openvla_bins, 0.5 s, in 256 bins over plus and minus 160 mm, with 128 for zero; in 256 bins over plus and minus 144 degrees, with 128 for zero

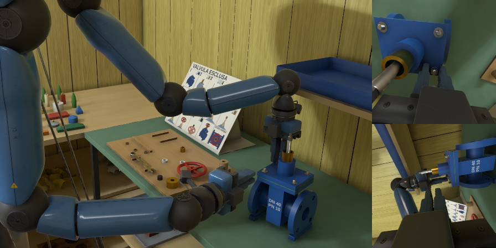R 150 128 1039, 69 -25 68, -2 93 36, 7. L 269 100 1231, -1 95 33, -65 -25 71, 21. Base. Camera 1497, 2 -93 -37

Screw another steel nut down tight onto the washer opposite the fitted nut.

128 128 128 128 128 128 23 128 127 128 129 98 118 57 128 128 128
